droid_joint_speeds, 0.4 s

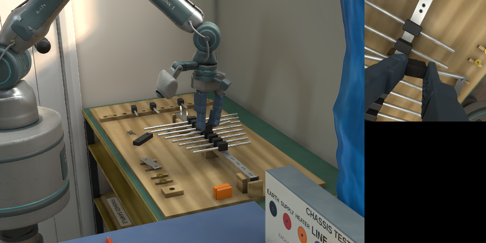R joints 18 38 97 -4 50 -125, 557 -188 130, -9 -3 -100, -94 -33 10, 26. Torso joints 147. Base. Camera 177 -1748 707, 19 92 -33, 97 -22 -5

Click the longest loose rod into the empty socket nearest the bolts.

[0.20, 0.30, -0.50, 0.04, 0.20, 0.21, 0.80, 0.000, 0.000, 0.000, 0.000]
